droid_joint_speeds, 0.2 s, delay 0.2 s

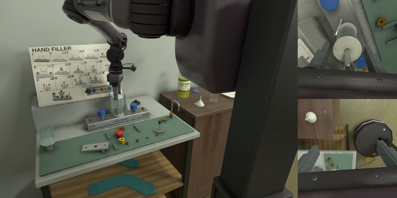R joints 153 58 -147 115 -78 26 -151, 420 -332 362, -1 0 -100, -96 -26 1, 110. L joints 97 33 -124 77 -62 12 24, 556 242 151, 0 0 -100, -93 36 0, 63. Torso joints 841. Camera -404 382 531, 88 -28 -39, -31 -95 1

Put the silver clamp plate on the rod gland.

[0.00, 0.00, 0.00, 0.01, 0.00, 0.00, 0.00, 0.00, 0.51, 0.30, -0.04, 0.52, -0.26, 0.11, 0.14, 0.45, -0.001]
